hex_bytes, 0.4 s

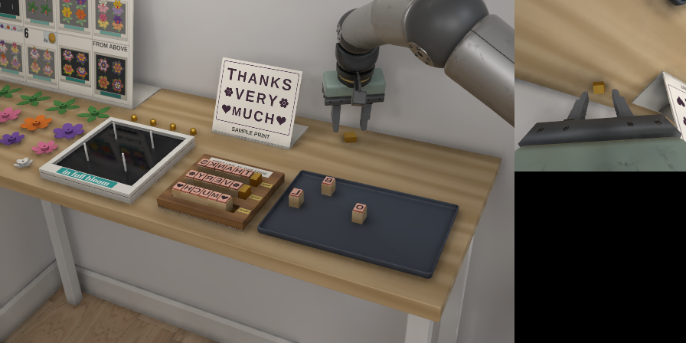R 155 668 1185, -1 97 26, -100 0 -6, 44. Base. Camera 705, -2 55 84, 100 4 0

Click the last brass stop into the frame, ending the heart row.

83E7F28DC80080080099D800800800
